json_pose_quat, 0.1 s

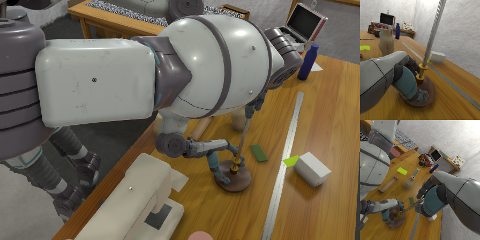R 738 -4 1117, 2 -1 -100, 18 98 0, 19, tips 21 37 153, 30 75 153, 5 78 155. L 735 -6 818, 68 -26 -68, -48 -86 -15, 64, tips 22 -16 153, 30 -100 155, 6 -100 154. Base. Camera 656 -584 1602, -14 70 -70, 97 22 3
{"right": {"position": [0.738, -0.004, 1.117], "rotation": [0.010, 0.091, 0.996, -0.003], "gripper": 0.019, "thumb": [0.021, 0.037, 0.153], "index": [0.030, 0.075, 0.153], "middle": [0.005, 0.078, 0.155]}, "left": {"position": [0.735, -0.006, 0.818], "rotation": [0.030, 0.880, -0.258, 0.397], "gripper": 0.064, "thumb": [0.022, -0.016, 0.153], "index": [0.030, -0.100, 0.155], "middle": [0.006, -0.100, 0.154]}, "base": [0.000, 0.000, 0.000]}

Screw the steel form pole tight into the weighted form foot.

{"right": {"position": [0.739, -0.005, 1.115], "rotation": [0.003, -0.108, 0.994, -0.001], "gripper": 0.025, "index": [0.030, 0.083, 0.154], "middle": [0.006, 0.080, 0.155]}, "left": {"position": [0.734, -0.006, 0.810], "rotation": [0.030, 0.881, -0.260, 0.393], "gripper": 0.069, "thumb": [0.013, -0.010, 0.152], "middle": [0.005, -0.098, 0.154]}}
